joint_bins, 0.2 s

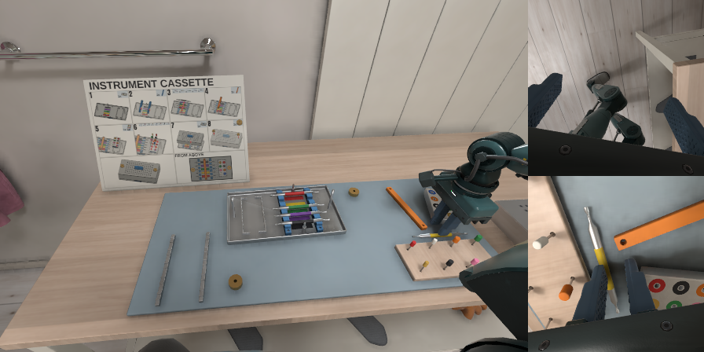R joints 62 100 -82 104 -90 69 -70, 301 -541 853, 0 0 -100, 96 -29 0, 21. L joints 114 101 -102 127 -87 102 -101, 287 423 982, 0 1 -100, 79 -62 0, 110. Torso joints 373. Base. Camera 109 -30 1310, 71 -27 -65, -35 -94 0

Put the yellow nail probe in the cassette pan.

132 133 123 133 127 127 129 48 128 127 128 128 128 128 128 255 128 128 128 128
